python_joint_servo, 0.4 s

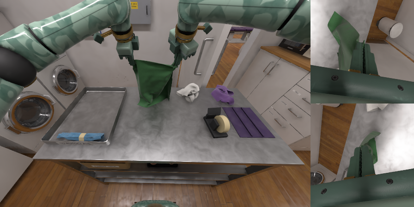R joints 126 19 -105 76 123 -92 141, 629 -100 277, 42 0 -91, -77 -53 -36, 2. L joints 109 20 -77 76 112 -114 1, 631 106 276, 42 -1 -91, 91 0 42, 2. Torso joints 298. Base. Head 0 45. Camera 164 0 476, 71 0 -71, 0 -100 0
right.servo_j([2.192, 0.331, -1.828, 1.324, 2.140, -1.598, 2.464])
right.gripper.move(0.002)
left.servo_j([1.894, 0.352, -1.345, 1.324, 1.963, -1.996, 0.021])
left.gripper.move(0.002)
torso.move(0.298)
base.move(0.000, 0.000, 0.000)
head.move(0.000, 0.786)

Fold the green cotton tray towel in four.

right.servo_j([2.177, 0.405, -1.862, 1.541, 2.127, -1.567, 2.557])
right.gripper.move(0.000)
left.servo_j([1.851, 0.438, -1.396, 1.538, 2.018, -1.995, 0.161])
left.gripper.move(0.000)
head.move(-0.001, 0.786)
